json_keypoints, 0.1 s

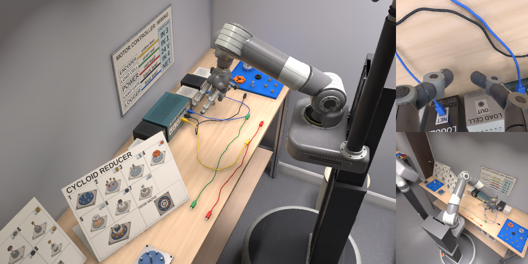R 531 -258 80, 14 -2 -99, 48 88 5, 24, tips 0 -24 176, 30 125 157, 0 23 178, -30 125 157. Camera 126 1300 1346, 23 -70 -68, -96 -30 -1
{"arm": {"points": [514.1, -256.2, 199.0, 520.3, -277.4, 79.0, 541.3, -239.0, 81.3], "thumb": [0.0, -24.5, 175.9], "index": [30.3, 124.6, 157.0], "middle": [0.0, 22.7, 177.9], "ring": [-30.3, 124.9, 156.9]}}

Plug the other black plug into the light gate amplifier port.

{"arm": {"points": [497.3, -286.1, 199.5, 496.8, -307.3, 79.3, 523.7, -272.3, 81.1], "thumb": [0.0, -25.5, 176.4], "index": [30.3, 125.2, 156.7], "middle": [0.0, 22.6, 178.2], "ring": [-30.3, 124.2, 157.0]}}
